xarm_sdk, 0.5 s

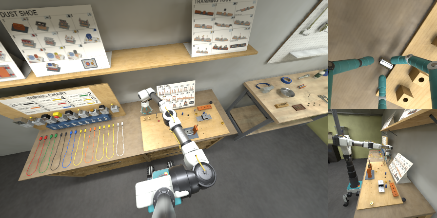R 707 34 38, -1 1 -100, -100 2 1, 37, tips 0 -25 199, 21 12 199, -21 12 199. Base. Camera 53 -18 1085, 53 -11 -84, -21 -98 0
arm.set_servo_cartesian([707.0, 34.0, 38.2, 179.6, 0.3, -91.0])
arm.set_gripper_position(178)
arm.move_thumb(0.0, -24.9, 199.4)
arm.move_index(21.4, 12.0, 199.0)
arm.move_middle(-21.4, 12.2, 199.4)
base.move(0.0, 0.0, 0.0)

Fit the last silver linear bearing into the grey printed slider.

arm.set_servo_cartesian([707.7, 33.8, 12.6, 179.8, 0.2, -90.7])
arm.set_gripper_position(179)
arm.move_thumb(0.0, -25.0, 199.3)
arm.move_index(21.6, 12.1, 199.0)
arm.move_middle(-21.7, 12.2, 199.3)
base.move(0.1, -0.1, 0.0)
